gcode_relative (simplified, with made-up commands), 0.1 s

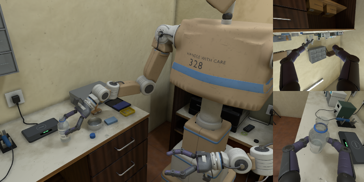R 568 -429 879, 86 -10 -51, -4 -99 11, 42, tips 0 -31 145, 0 28 146. L 392 32 870, 53 -81 -24, 84 54 5, 80, tips 0 49 146, 0 -48 146. Camera 864 320 1431, -64 -63 -44, -70 72 0

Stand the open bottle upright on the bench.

T1 G91 G1 X0.6 Y0.5 Z-7.0 A0.2 B-0.3 C-0.1 S27.5
T2 G91 G1 X0.0 Y0.0 Z0.0 A0.0 B0.0 C0.0 S80.2
